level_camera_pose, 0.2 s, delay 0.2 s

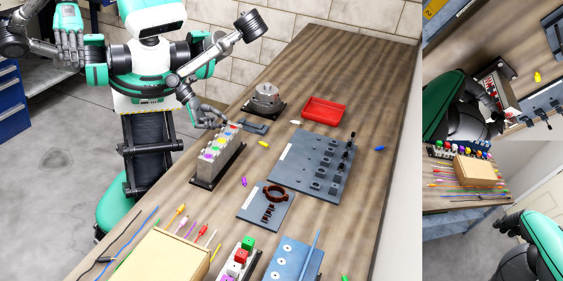R -340 505 1110, 0 100 0, 27 0 -96, 96, tips 15 -12 123, 21 106 124, 4 106 125, -13 107 122, -28 104 102. L 96 765 1208, 90 -1 -44, 2 -100 6, 4, tips 16 -33 124, 16 -59 125, 6 -45 63, -10 -43 56, -22 -41 51. Base. Camera 1744, 4 57 82, 100 -7 0
R415626528500600500527500404096t500500500i500500500m500500500r500500500l500500500 L524691552590499456502400506004t500500500i500500500m500500500r500500500l500500500 B500500500

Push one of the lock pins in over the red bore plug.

R415626527 L524691552590499456502400506014t500506500i499491500m500499504r500500503l501502503
